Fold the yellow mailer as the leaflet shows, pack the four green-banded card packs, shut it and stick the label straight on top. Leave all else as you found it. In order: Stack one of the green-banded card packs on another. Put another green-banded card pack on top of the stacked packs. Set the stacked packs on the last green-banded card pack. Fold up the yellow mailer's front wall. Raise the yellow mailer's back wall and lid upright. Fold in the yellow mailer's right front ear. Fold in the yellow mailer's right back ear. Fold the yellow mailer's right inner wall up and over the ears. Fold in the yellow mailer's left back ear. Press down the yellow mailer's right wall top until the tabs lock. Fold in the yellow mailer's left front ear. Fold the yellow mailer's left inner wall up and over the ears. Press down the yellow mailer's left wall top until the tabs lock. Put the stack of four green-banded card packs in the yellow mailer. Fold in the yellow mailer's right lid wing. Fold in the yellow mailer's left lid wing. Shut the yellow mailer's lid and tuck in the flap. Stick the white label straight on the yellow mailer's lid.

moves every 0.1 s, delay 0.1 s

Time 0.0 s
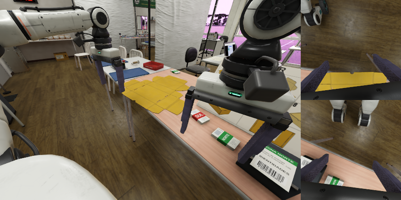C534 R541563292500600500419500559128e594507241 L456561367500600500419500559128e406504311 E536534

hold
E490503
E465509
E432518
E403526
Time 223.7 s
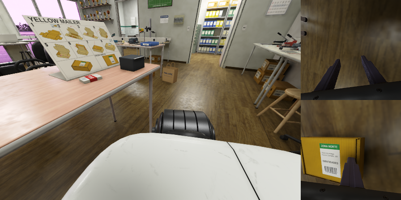C532 R455730307476594525559534427000e522614310 L458708147466591523591538484060e515585105 E420532

R484501488496506499500
R489491493
R491481497499500500540
R489482494499493501540
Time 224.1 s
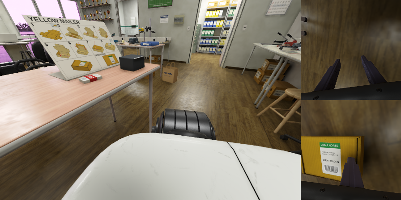C532 R450727304480595523555530422000e518615307 L458708147466591523591538484060e516585105 E420532

R485490484497485501540
R482494480496481502540
R482494479495481502540
R483494480496481501524
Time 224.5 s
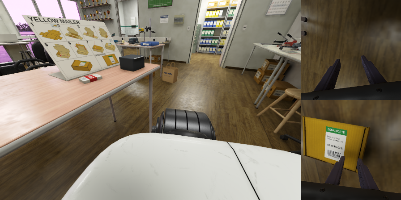C532 R444722297474596513570528435047e517613312 L459708147466591523591538484060e516585105 E420532

R482494480496481501500
R483494480495482501500
R483494480495482501500
R483494479496481502500
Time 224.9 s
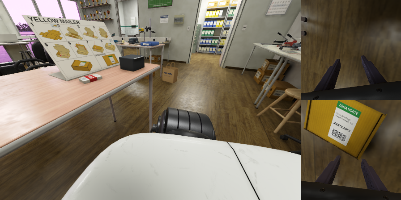C532 R436720288471596499586526455060e512611316 L459708147466591523591538484060e516585105 E420532

R483494479496481502500
R484494480496482501500
R485495483496484500500
R491497490497491500500
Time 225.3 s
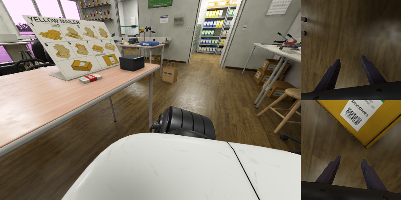C532 R429717279471595485594526479060e503609318 L459708147466591523591538484060e516585105 E420532

R497499497
hold
R500500500500500500500
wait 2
R499500500
hold
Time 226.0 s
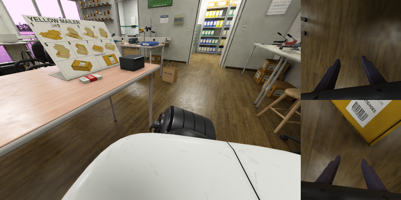C532 R427716277472594482595526483060e500608318 L459708147466591523591538484060e516585105 E420532

R499500500
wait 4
L500500502501499500500
L499500504502498499500
L498501507504496499500
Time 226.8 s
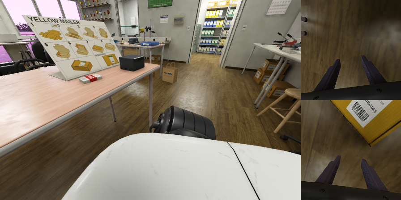C532 R427716277472594482595526483060e500608318 L458708148466591524591538485060e516585105 E420532

L497501510505494499500
L496500513507493498500
L493499515508492498500
L492499517509490498500e499506505
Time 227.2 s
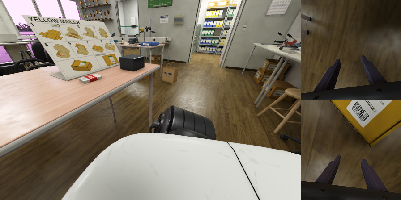C532 R427716277472594482595526483060e499608318 L457708152466590528593536495060e514586106 E420532

L491499520511488498500e500508506
L489498521512486497500e496508505
R500500501 L486497522513485497500e494508505
L483496523515484497500e493508506
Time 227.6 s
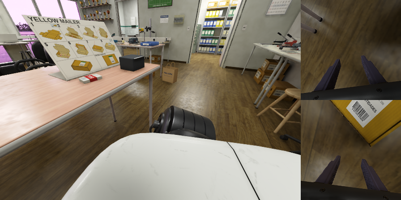C532 R427716277472594482595526483060e500608318 L453707160464586536593532518060e513589108 E420532

L481495523515483497500
L479494523515481496500
L476494522516480496500
L473493520517479496500
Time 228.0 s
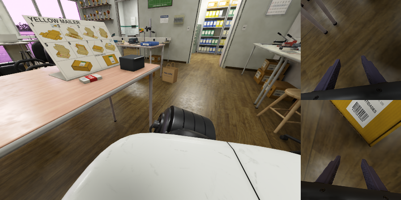C532 R427717278472594482595526483060e499608318 L445705171457579544585520548060e511594111 E420532

L472493519517478495500
L471494516517477494500e490511510
L470495513516476494500e488510509
L469496510516476494500e487510510
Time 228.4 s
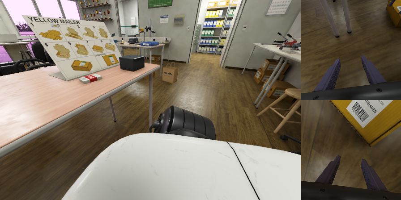C532 R427717278472594482595526483060e499608318 L432703179447570547565497576060e505598115 E420532

L468498508517473492500e485511511
L470500506516474491500e485510511
L474503504515475491500e485509511
L476505503514475490500e484508511
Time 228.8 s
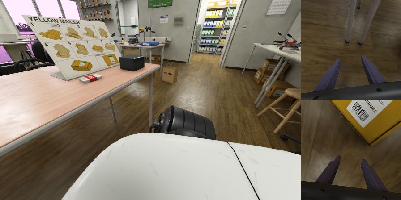C532 R427716278472594482595526483060e499608318 L419701182438566542531471591060e499602119 E420532

L479507502513476489500
L482509502512477488500
L486511503512477488500
L490512503511478487500
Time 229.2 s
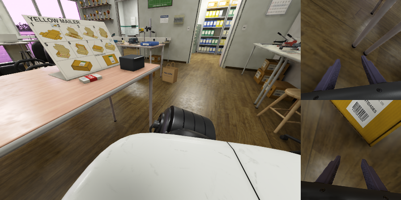C532 R427716278472594482595526483060e500608318 L409704184435569532491451587060e492606124 E420532

L494512505511479486500e485504512
L495512506510480486500e485504512
L499512508509482486500e484503511
L502511510509483485500e483502510
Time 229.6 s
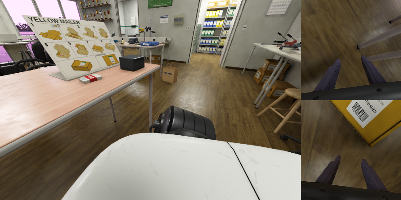C532 R427717278472594482595526483060e499608318 L406710186441577524454443569060e485608130 E420532

L504510511508484485500
L505509513507486486500
L507508513507487486500
L508506513507488487500
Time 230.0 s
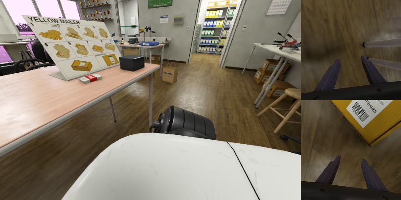C532 R427717278472594482595526483060e499608318 L407714191453586521428449547060e478609134 E420532

L508505514506490488500
L508503514505491489500
L508502513504492489500
L507501513504493490500e488498505
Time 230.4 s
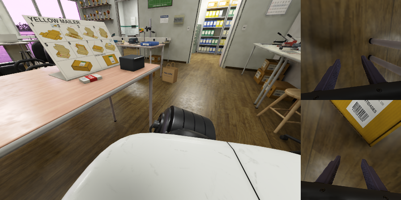C532 R427717278472594482595526483060e499608318 L410717197466591522413460530060e474609138 E420532

L506500511504495492500e489497503
L506500509503496494500e493498503
R500500500 L505499508503496495500
L504499506502497496500
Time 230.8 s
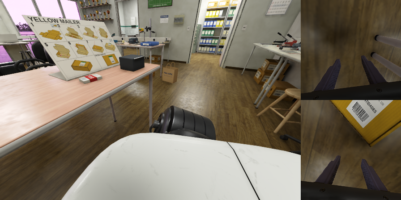C532 R427717278472594482595526483060e499608318 L413717202475594525407470520060e469608140 E420532

L502499503501499497500
L501500502
hold
hold
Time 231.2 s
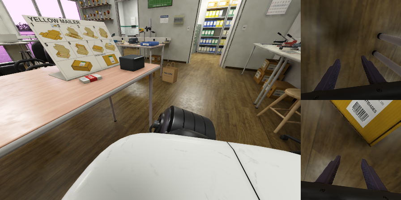C532 R427717278472594482595526483060e499608318 L415716204479594526405474517060e469608140 E420532

hold
B501500498
B501500490
B500500477
B499500464
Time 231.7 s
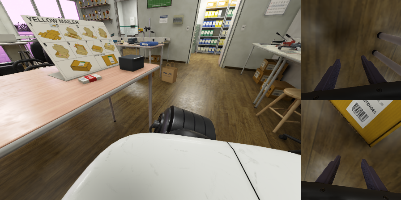C532 R427717278472594482595526483060e500608318 L415717204479594527405474517060e469608141 E420532

R501500501 B500500453
L499500501 B500500444
B500500436
B500500430
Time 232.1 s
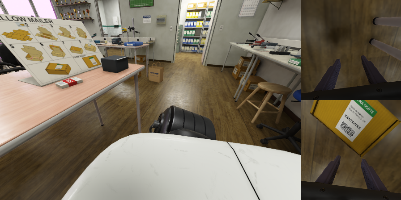C532 R427717278472594482595525483060e500608318 L414717204479594526405474517060e469608141 E420532

B500500427
B500500425
B500500426
B500500428
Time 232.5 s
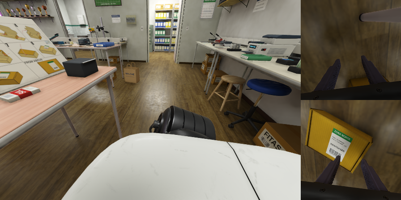C532 R427716278472594482595526483060e500608318 L414717204479594526405474517060e468608141 E420532

B500500433
B500500441
B500500450
B500500460
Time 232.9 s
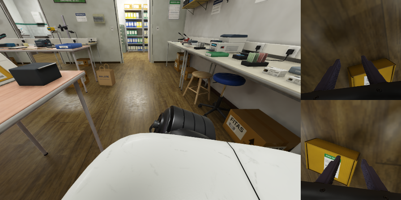C532 R427716278472594482595526483060e500608318 L414717204479594526405474517060e468608141 E420532

B500500471
B500500483
R499500499 L501500499 B503500494
B514500500
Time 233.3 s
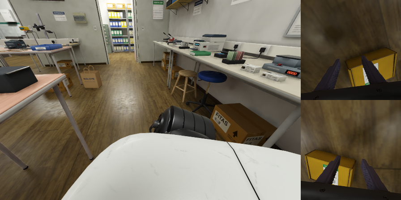C532 R427716278472594482595526483060e500608318 L414717204479594526405474517060e468608141 E420532

B529500502
B542500501
B546500500
B542500500
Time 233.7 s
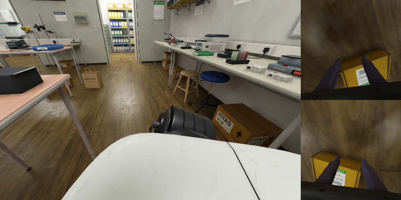C532 R427716278471594482595526483060e499608318 L414716204479594527405474517060e469608141 E420532

B529500500
B512500500
hold
hold
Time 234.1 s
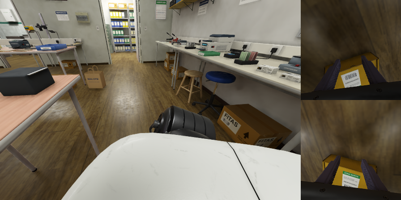C532 R427717278472594482595525483060e500608318 L415717204479594526405474517060e469608141 E420532

hold
hold
hold
E502501
E515503
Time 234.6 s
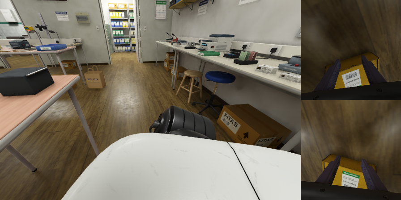C532 R427716277472594482595526483060e499608318 L415717204479594526405474517060e469608141 E420532

E539507
E570512
E601518
E627522
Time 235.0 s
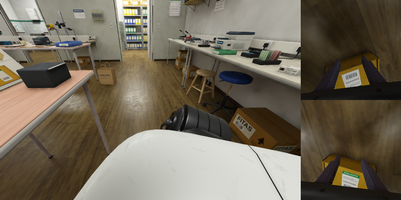C533 R435716288469594486592526470060e512608318 L412716216483594529408474530060e457607146 E428533

E645525
E653527
E652527
E641525
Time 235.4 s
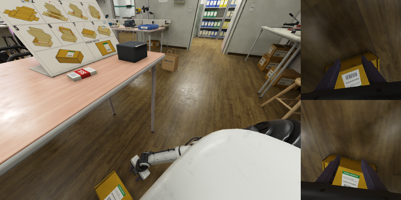C539 R481713316467594506560526424060e562605297 L422714270502594534441474576060e420605186 E462539

E621521
E592516
E558510
hold
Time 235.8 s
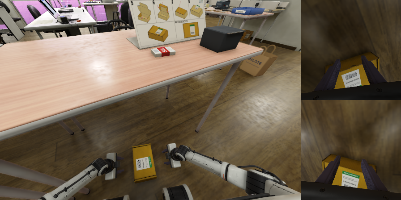C545 R531711315475594522510526404060e590603256 L457711307520594528490474596060e411603238 E494545

hold
hold
hold
hold
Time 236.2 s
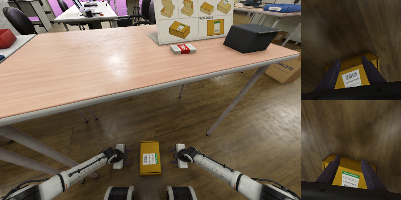C546 R540711312478594525500526403060e592603248 L465711311522594525500474597060e412602247 E500546

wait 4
B502500500
B503500500
B504500500
B504500500
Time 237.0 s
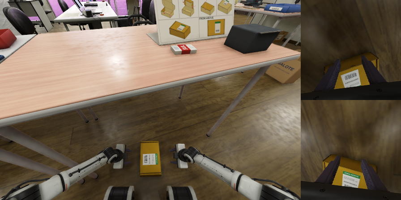C546 R540711312478594525500526403060e592603247 L465711311522594525500474597060e412602247 E500546

B505500500
B505500500
B505500500
B504500500
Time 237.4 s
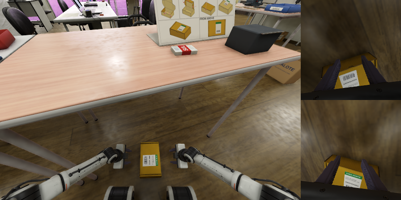C546 R540711312478594525500526403060e592603247 L465711311522594525500474597060e412602247 E500546

B504500500
B503500500
B503500500
hold
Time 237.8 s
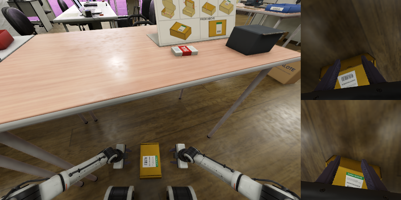C546 R540711312478594525500526403060e592603247 L465711311522594525500474597060e412602247 E500546

hold
hold
Le498498503
Le495494510
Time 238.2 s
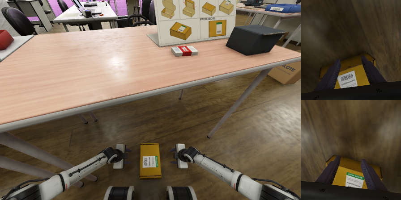C546 R540711312478594525500526403060e592603248 L465711311522594525500474597060e412602247 E500546

Le494491514
Le494491515
Le495491515
Le496490516
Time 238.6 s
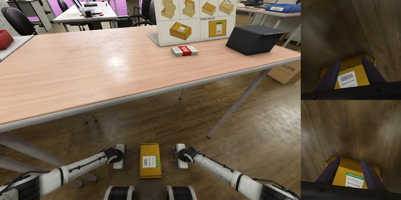C546 R540711312477594525500526403060e592602248 L465711311522594526500474596060e410599252 E500546

Le497491514
Re504495508
Re507491515 L500500500
Re507490517
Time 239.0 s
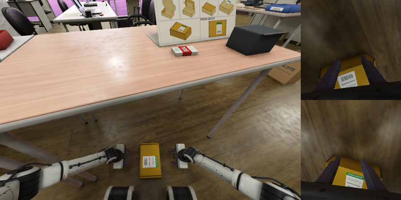C546 R540711312478594525500526403060e593602249 L465711311522594525500474597060e409596258 E500546

Re505490516
Re504490516
R500500500e503490517
Re502490517
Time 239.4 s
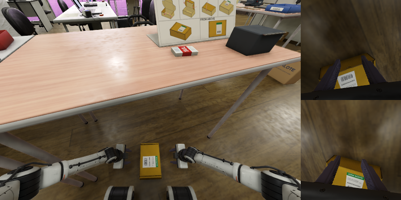C546 R540711312478594525500526403060e595597256 L465711311522594525500474597060e409596258 E500546

R497503498500500500508e498492515 L502503498500500500508
R491513494499499501500e488501509 L508513493499499499500
R485523491498497502500 L515523488498499498500
R483527489497497503500 L517526486498499498500
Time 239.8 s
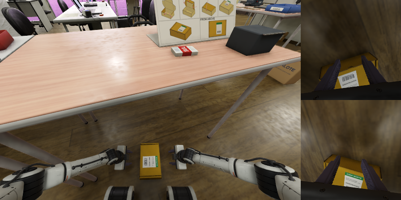C546 R537715310476594524501525403060e594595262 L468715309523594524499475597060e411597257 E500546

R483525490498498502500 L516525488498498498500
R486522494499499501500 L513523493
R490519497 L509520498
R493516500 L507516500
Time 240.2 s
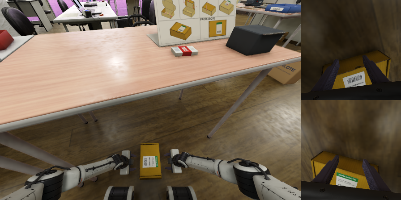C546 R531726307473594521503522403068e580600263 L474726305525594523497477597068e423602257 E500546

R494513500 L506512501
R495509501 L505509501
R494507500 L505506501
R493504500 L507503501
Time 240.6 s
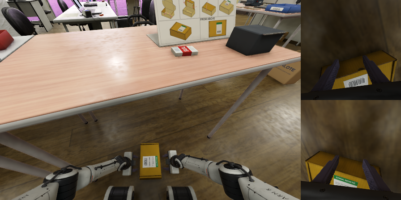C546 R528731307473594521503522403068e569602262 L477731305525594523497477597068e434604258 E500546

R493502500 L508502501
R496501500
hold
hold
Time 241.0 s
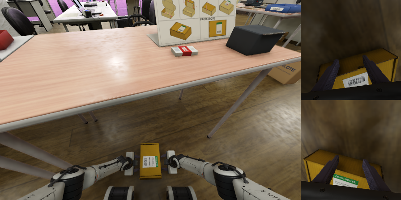C546 R526731307473594521503522403068e565603261 L479731306525594523497477597068e438604258 E500546

hold
L500500500
Le500497505
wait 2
Re500498504
